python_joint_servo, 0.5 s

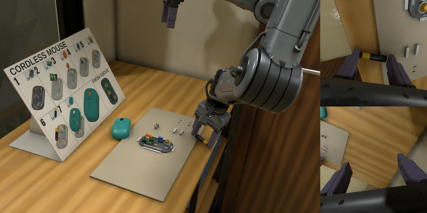R joints 15 0 -7 98 26 -112 130, 501 -207 286, 3 13 -99, 54 -83 -9, 94. L joints 7 31 -73 94 -9 -58 -26, 245 82 24, 21 -8 -98, 92 -33 22, 57. Torso joints 701. Base. Camera 67 952 646, 31 -80 -51, -92 -39 5
right.servo_j([0.255, 0.007, -0.126, 1.716, 0.454, -1.958, 2.270])
right.gripper.move(0.094)
left.servo_j([0.118, 0.536, -1.268, 1.634, -0.159, -1.013, -0.458])
left.gripper.move(0.057)
torso.move(0.701)
base.move(0.000, 0.000, 0.000)

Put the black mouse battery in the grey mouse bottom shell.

left.servo_j([0.119, 0.547, -1.262, 1.670, -0.171, -1.042, -0.458])
left.gripper.move(0.043)
